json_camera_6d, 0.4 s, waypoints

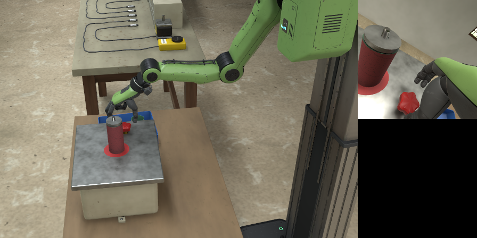R -203 2 1690, 0 84 55, -100 -1 2, 66, tips 15 6 125, 24 87 126, 6 88 125, -10 40 66. Base. Camera 1170, 0 -84 -55
{"arm": {"position": [-0.203, 0.002, 1.690], "rotation": [-0.026, 0.546, -0.837, -1.000, -0.014, 0.022], "gripper": 0.066, "thumb": [0.015, 0.006, 0.125], "index": [0.024, 0.087, 0.126], "middle": [0.006, 0.088, 0.125], "ring": [-0.010, 0.040, 0.066]}, "base": [0.000, 0.000, 0.000]}

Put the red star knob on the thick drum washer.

{"arm": {"position": [-0.202, 0.024, 1.704], "rotation": [-0.018, 0.546, -0.837, -1.000, -0.008, 0.016], "gripper": 0.053, "thumb": [0.015, 0.013, 0.125], "index": [0.024, 0.083, 0.126], "middle": [0.006, 0.082, 0.125], "ring": [-0.010, 0.040, 0.066]}, "base": [0.000, 0.000, 0.000]}
